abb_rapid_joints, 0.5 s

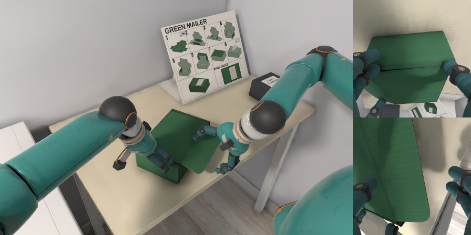R joints 99 59 -73 141 -130 89 93, 438 -86 73, 53 11 -84, -82 -17 -54, 95, tips 0 -57 146, 12 56 147, -12 55 147. L joints 104 64 -73 110 -90 62 85, 516 60 88, 16 -38 -91, 96 26 5, 87, tips 0 52 146, 12 -51 147, -12 -53 146. Torso joints 386. Base. Camera 108 308 617, 60 -49 -64, -62 -78 2
T_ROB_R: MoveAbsJ [98.5,59.1,-73.0,141.0,-129.9,89.5,93.2], vmax, fine, tool0;
T_ROB_R: g_MoveTo 95.1;
T_ROB_R: Set_thumb [0.0,-56.6,145.7];
T_ROB_R: Set_index [11.5,56.1,146.7];
T_ROB_R: Set_middle [-11.5,55.2,146.9];
T_ROB_L: MoveAbsJ [104.1,63.5,-72.8,110.1,-89.5,62.1,84.9], vmax, fine, tool0;
T_ROB_L: g_MoveTo 87.3;
T_ROB_L: Set_thumb [0.0,52.3,145.6];
T_ROB_L: Set_index [11.5,-51.4,146.8];
T_ROB_L: Set_middle [-11.5,-52.9,146.4];
Set_torso [386.2];
Set_base [0.0,0.0,0.0];

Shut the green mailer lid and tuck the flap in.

T_ROB_R: MoveAbsJ [101.2,53.5,-72.1,137.8,-124.6,94.2,98.2], vmax, fine, tool0;
T_ROB_R: g_MoveTo 95.5;
T_ROB_R: Set_thumb [0.0,-56.3,145.6];
T_ROB_R: Set_index [11.5,56.3,146.4];
T_ROB_R: Set_middle [-11.5,55.6,146.8];
T_ROB_L: MoveAbsJ [103.3,60.1,-71.8,100.4,-82.7,64.3,68.2], vmax, fine, tool0;
T_ROB_L: g_MoveTo 87.9;
T_ROB_L: Set_thumb [0.0,53.0,146.1];
T_ROB_L: Set_index [11.5,-51.8,146.8];
T_ROB_L: Set_middle [-11.5,-51.6,146.6];
Set_torso [385.4];
